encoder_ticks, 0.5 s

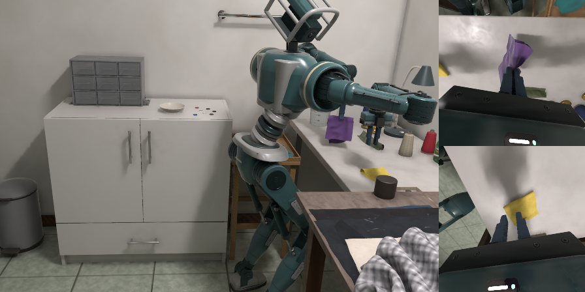R joints 84 65 -90 138 85 -89 1, 303 -221 891, 0 -1 -100, 95 -30 0, 19. L joints 99 28 -100 116 -85 81 58, 365 60 913, 0 0 -100, 49 87 0, 4. Torso joints 347. Base. Camera -842 -1400 1416, 36 87 -35, 93 -37 4
3006,2787,1029,3623,3010,1036,2061,19,3179,2365,907,3369,1082,2969,2706,4,347,0,0,2048

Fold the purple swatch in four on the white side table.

3007,2787,1030,3623,3012,1035,2061,19,3204,2539,888,3492,1075,2975,2447,4,347,0,0,2048
